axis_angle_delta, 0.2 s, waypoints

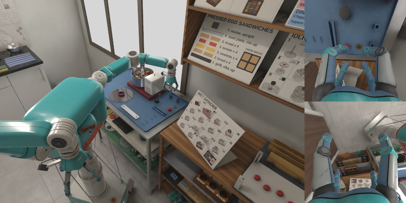R 315 -366 396, 0 0 -100, 0 100 0, 126, tips 0 -73 123, 72 0 123, 0 72 123, -72 0 123. L 474 555 165, 0 -1 -100, -28 96 -1, 46, tips 0 30 123, 29 0 124, 0 -30 123, -30 0 123. Base. Camera 667 -666 1035, -21 75 -63, 96 27 0

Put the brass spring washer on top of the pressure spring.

right position: 0.0 0.0 0.0; rotation: -0.12 0.99 0.00 0.1; index: 0.0 0.0 0.0; ring: 0.0 0.0 0.0
left position: 3.3 -0.4 -5.4; rotation: 0.20 -0.65 0.74 0.7; gripper: 4.6; thumb: 0.0 -0.1 0.0; index: 0.0 0.0 0.0; middle: 0.0 0.0 0.0; ring: 0.0 0.0 0.0
base: 0.0 0.0 0.0
